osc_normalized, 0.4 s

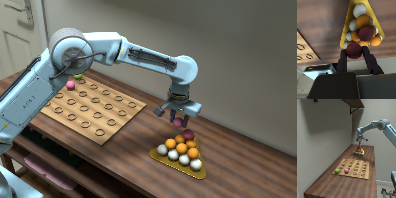R 554 -349 135, 1 0 -100, 4 -100 0, 35. Base. Camera -147 -617 758, 71 38 -59, 52 -85 8

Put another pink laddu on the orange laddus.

[-0.101, -0.310, -0.013, 0.003, 0.002, 0.014, 0.10, 0.000, 0.000, 0.000]
